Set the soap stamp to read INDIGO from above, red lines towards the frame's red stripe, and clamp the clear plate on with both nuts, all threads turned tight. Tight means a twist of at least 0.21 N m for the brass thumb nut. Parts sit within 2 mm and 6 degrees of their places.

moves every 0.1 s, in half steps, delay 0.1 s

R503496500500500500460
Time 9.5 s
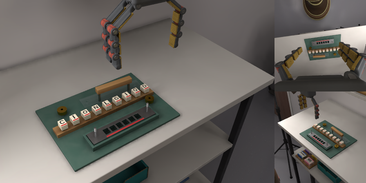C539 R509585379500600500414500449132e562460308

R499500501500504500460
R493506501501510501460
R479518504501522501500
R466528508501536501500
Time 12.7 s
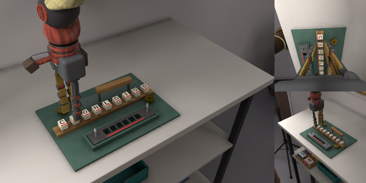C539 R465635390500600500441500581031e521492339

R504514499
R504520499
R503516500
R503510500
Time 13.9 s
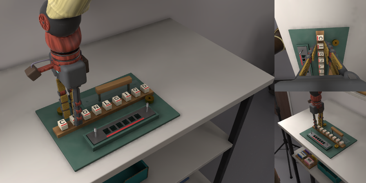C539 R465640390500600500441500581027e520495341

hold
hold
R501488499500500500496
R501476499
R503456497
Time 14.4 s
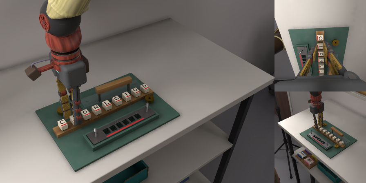C539 R465639390500600500441500581023e520494340

R510440496
R523436492
R541446485
R564466476
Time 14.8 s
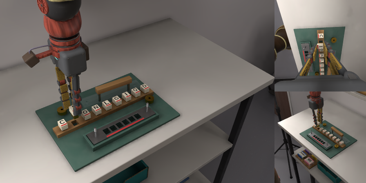C539 R466629390499600500441500581023e524488337

R579484469
R579498469
R568510475
R545528483
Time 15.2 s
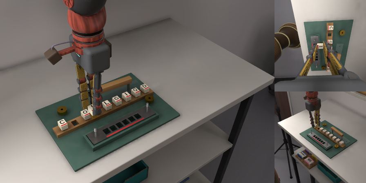C539 R481625384499600500441499581023e534480332

R525540492
R513538496
R504524499
hold
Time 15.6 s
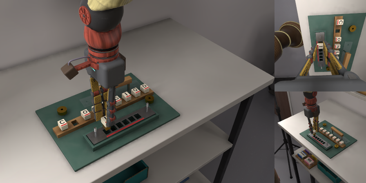C539 R487633382500600499441500581023e534482333

R503498497
hold
R503498500
hold
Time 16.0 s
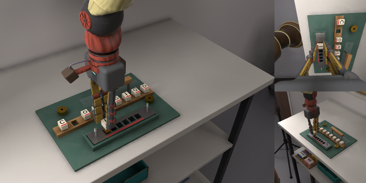C539 R487634382500600500441500581023e533483334

hold
R503498500
R503500500
R503504500
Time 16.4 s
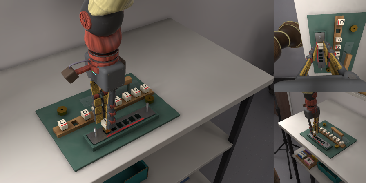C539 R487634382500600500441500581023e533483334

R503506500
R503508500
R503508500
R503508500
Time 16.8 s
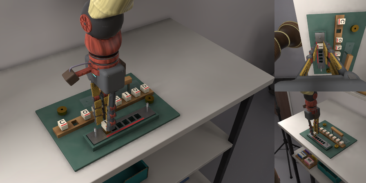C539 R487636382500600500441500581023e533484335

R503508500
R503508500
R503506500
R503502500
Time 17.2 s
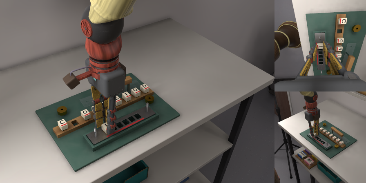C539 R487638382500600500441500581023e532485336

hold
hold
R503498500500500500510
R503496500500500500507
hold
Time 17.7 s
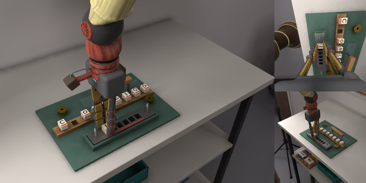C539 R487639382500600499441500581023e531486336

R503494500
R503486497
R501474499
R500456503
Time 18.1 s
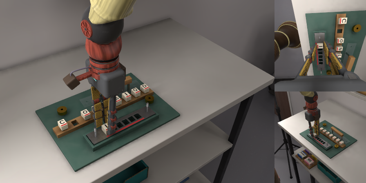C539 R487638382500600499441500581031e532485336

R497442511
R489448531
R479464552
R471484568
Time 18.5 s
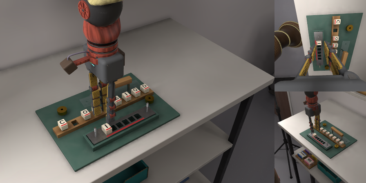C539 R486629385500600500441500581030e535481334

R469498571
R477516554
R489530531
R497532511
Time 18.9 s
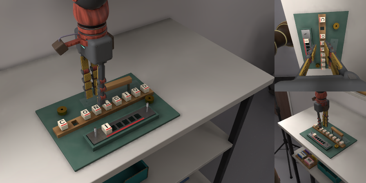C539 R479629399500600499441501581031e531487341

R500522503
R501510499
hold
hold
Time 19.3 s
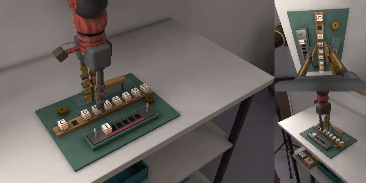C539 R478634400500600499441501581030e528491344

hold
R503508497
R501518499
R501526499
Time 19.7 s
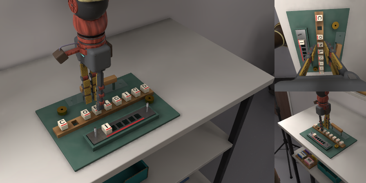C539 R478636400500600500441500581030e528491344

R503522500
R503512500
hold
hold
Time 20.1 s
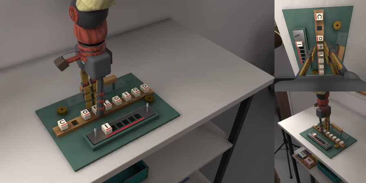C539 R478640401500600499441501581030e527494346

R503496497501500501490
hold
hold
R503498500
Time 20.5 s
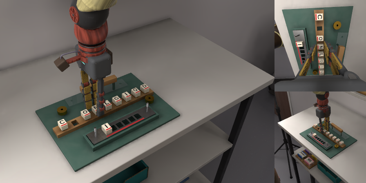C539 R478640400500600500441500581028e527494346

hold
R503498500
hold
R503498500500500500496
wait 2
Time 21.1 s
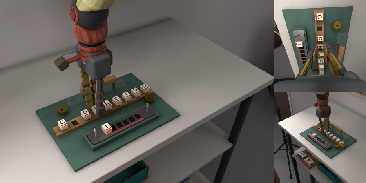C539 R478640400500600500441500581023e527494346

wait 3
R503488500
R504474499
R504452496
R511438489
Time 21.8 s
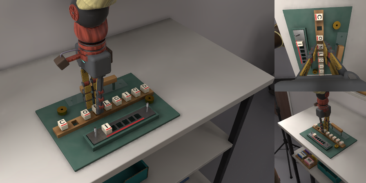C539 R478638400500600500441500581023e527493345

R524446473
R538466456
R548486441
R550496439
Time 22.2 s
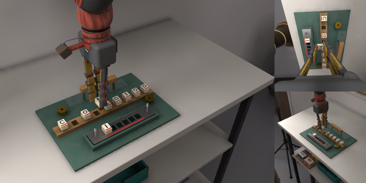C539 R483629395499600500441499581023e533485339

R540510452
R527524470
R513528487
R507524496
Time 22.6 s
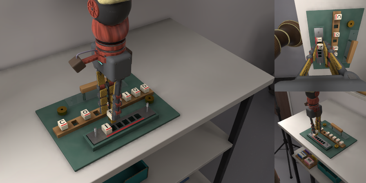C539 R491631385499600500441499581023e536481334

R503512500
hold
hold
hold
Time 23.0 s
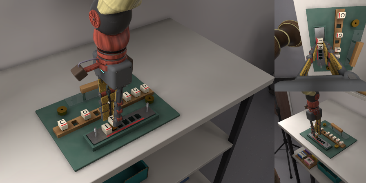C539 R491635385500600500441500581023e535483336

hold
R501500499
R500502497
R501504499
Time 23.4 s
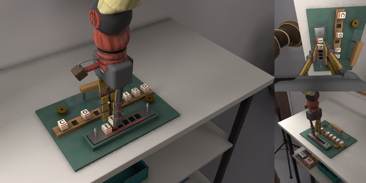C539 R491635385500600500441500581023e535483336

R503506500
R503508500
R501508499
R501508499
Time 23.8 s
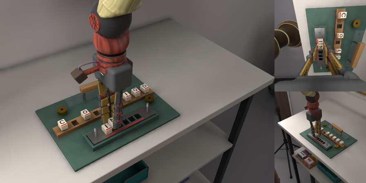C539 R491637385500600500441500581023e534484336

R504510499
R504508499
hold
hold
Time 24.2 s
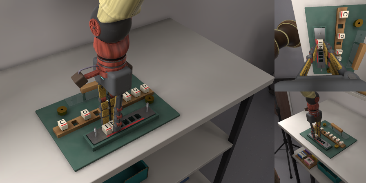C539 R491639385500600500441500581023e533486337

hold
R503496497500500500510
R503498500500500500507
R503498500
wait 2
